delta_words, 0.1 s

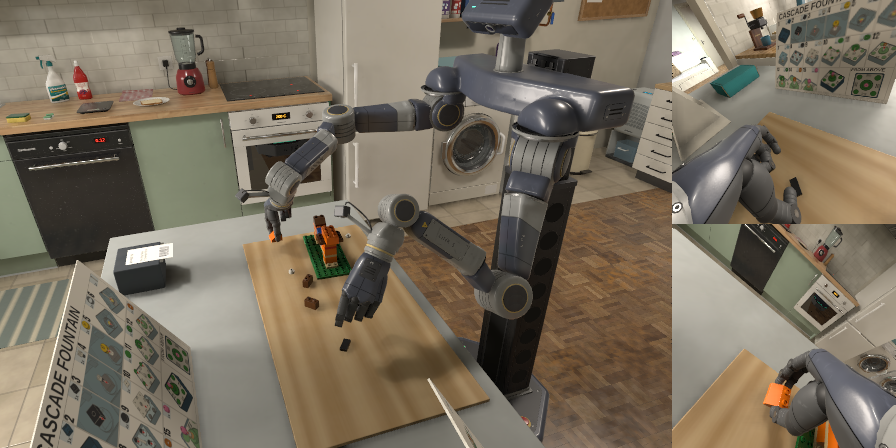R -190 639 1141, 0 100 0, -32 0 95, 26, tips 15 24 124, 25 64 125, 6 65 125, -10 41 58, -21 40 53. L -3 604 736, -32 94 11, 30 -1 95, 33, tips 16 -14 108, 16 -79 109, 7 -44 74, -10 -40 66, -22 -39 60. Base. Camera 699, -1 47 88, 100 3 0

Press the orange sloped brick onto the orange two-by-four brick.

R right 25 up 25 near 13 ccw 13 close 15t504531489i497484494m499485494r500500499l500501499 L right 0 close 1t499500500i499500500m500500500r500500500l500500500 B500500500
